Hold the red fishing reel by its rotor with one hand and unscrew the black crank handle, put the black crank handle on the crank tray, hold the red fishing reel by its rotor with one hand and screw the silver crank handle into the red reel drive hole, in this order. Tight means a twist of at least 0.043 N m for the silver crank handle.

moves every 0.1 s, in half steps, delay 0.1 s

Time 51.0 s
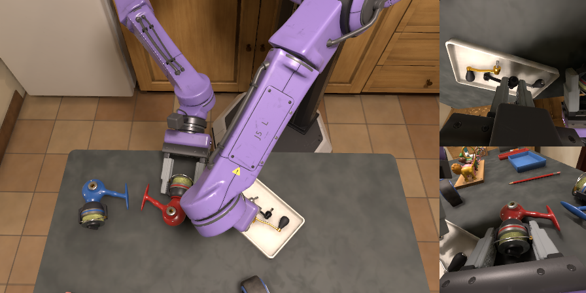C561 R478674318485539409401500516056e443628436 L509670311524592532420500560017e541580352

L498524496500500500500
L496514497
L499508498500500500510
L500506500500500500507
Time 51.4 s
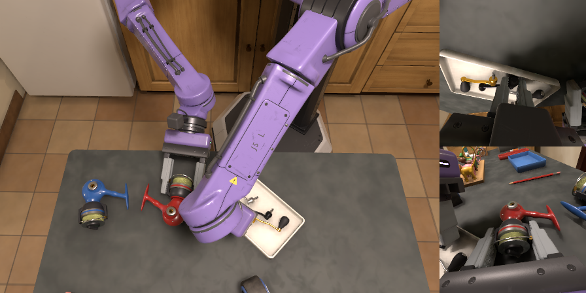C561 R478674318485539409401500516056e443628436 L508675310524591532420500560017e541585350

hold
L500500500
hold
hold
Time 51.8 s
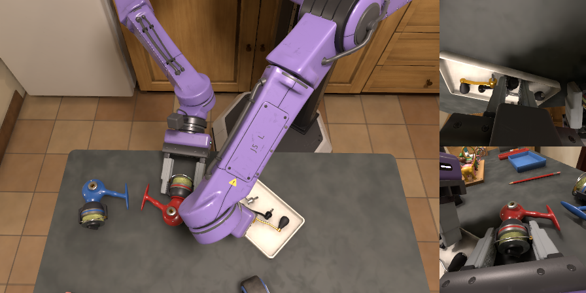C561 R478674318485539409401500516056e443628436 L508676310524591532420500560024e541586350

hold
hold
hold
L499492498
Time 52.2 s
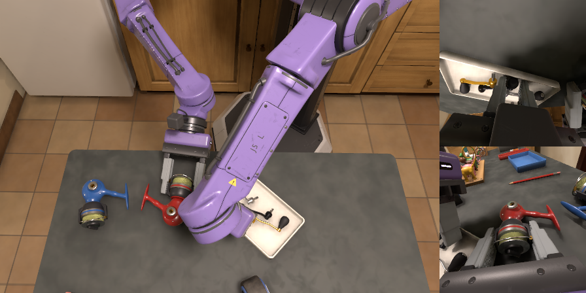C561 R478674318485539409401500516056e443628436 L508676310524591532420500560024e541586350

L499480498
L495468498501502502500
L494462501504506503500
L490460507509514504500
